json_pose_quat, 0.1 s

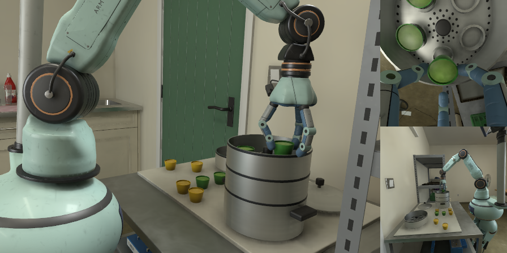R 401 -249 234, 0 0 -100, 72 -70 0, 54, tips 0 -34 147, 26 16 148, -36 20 147. Base. Camera -121 -662 394, 53 83 -19, 85 -53 3
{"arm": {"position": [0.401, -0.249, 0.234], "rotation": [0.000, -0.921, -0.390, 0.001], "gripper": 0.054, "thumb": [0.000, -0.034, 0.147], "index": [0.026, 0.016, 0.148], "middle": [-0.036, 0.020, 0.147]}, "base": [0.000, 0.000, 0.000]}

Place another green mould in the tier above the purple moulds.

{"arm": {"position": [0.401, -0.249, 0.229], "rotation": [0.000, -0.921, -0.389, 0.001], "gripper": 0.040, "thumb": [0.000, -0.031, 0.147], "index": [0.024, 0.013, 0.147], "middle": [-0.035, 0.020, 0.146]}}
